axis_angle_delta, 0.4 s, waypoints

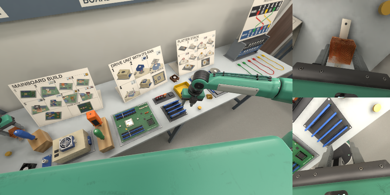R 466 -304 997, 0 0 -100, -21 -98 0, 42. L 474 768 886, -1 0 -100, -61 79 1, 54. Base. Camera 129 -7 1581, 58 -8 -81, -13 -99 0

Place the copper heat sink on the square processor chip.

right position: -0.1 0.0 0.0
left position: -1.1 0.3 9.4; rotation: 0.00 0.00 -1.00 28.7; gripper: 4.4
base: 0.0 0.0 0.0
